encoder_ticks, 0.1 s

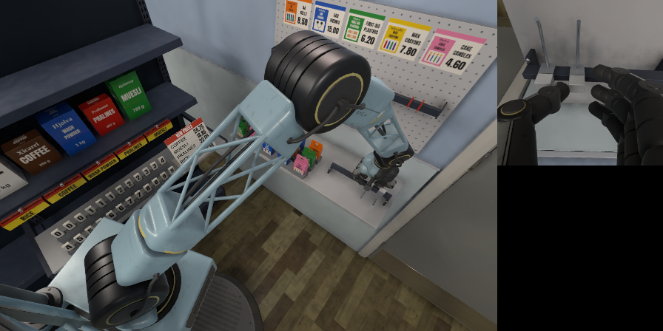R joints 41 48 -3 89 21 25 -128, 698 -535 69, 32 -12 -94, 37 93 1, 30, tips 0 -27 176, 30 25 178, 0 26 178, -30 25 178. Torso joints 544. Base. Camera 44 -285 835, 57 24 -78, 35 -94 -4
2510,2597,2019,3064,2292,2336,588,30,0,-27,176,30,25,178,0,26,178,-30,25,178,544,0,0,2048

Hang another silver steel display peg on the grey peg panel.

2508,2600,2021,3070,2293,2326,590,30,0,-28,176,30,25,178,0,26,178,-30,25,178,544,0,0,2048
